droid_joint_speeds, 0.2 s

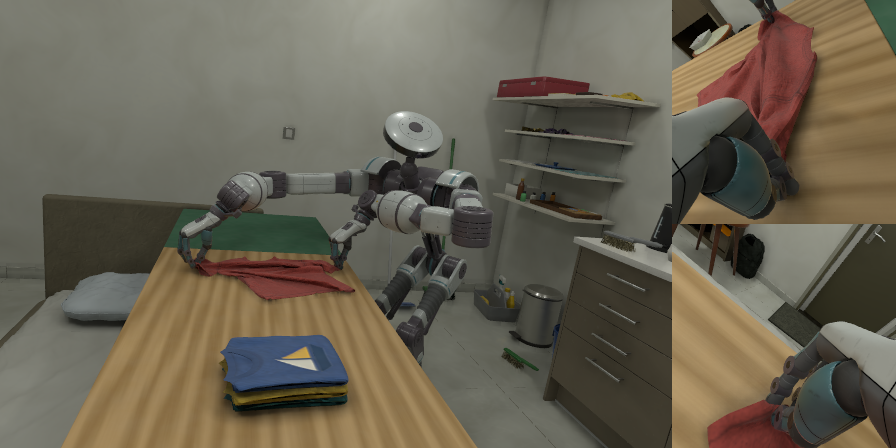R joints 120 35 -82 72 50 -76 67, 1001 -246 33, 1 0 -100, 90 -43 1, 0, tips 23 51 152, 36 65 154, 6 64 152. L joints 126 36 -95 140 52 -89 94, 532 -14 22, -5 1 -100, -98 20 6, 0, tips 17 -61 148, 30 -56 152, 4 -65 156. Torso joints 274. Base. Camera 1806 1047 551, -74 -64 -22, -67 73 11

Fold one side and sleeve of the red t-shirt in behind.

[-0.01, 0.00, 0.00, -0.01, 0.00, 0.01, 0.00, 1.00, 0.000, 0.000, 0.000, 0.000, 0.000, 0.000, 0.000, 0.000, 0.000, 0.01, 0.05, -0.02, 0.06, 0.07, 0.01, 0.01, 1.00, 0.000, 0.000, 0.000, 0.000, 0.000, 0.000, 0.000, 0.000, 0.000, 0.004, 0.000, 0.000, 0.00]
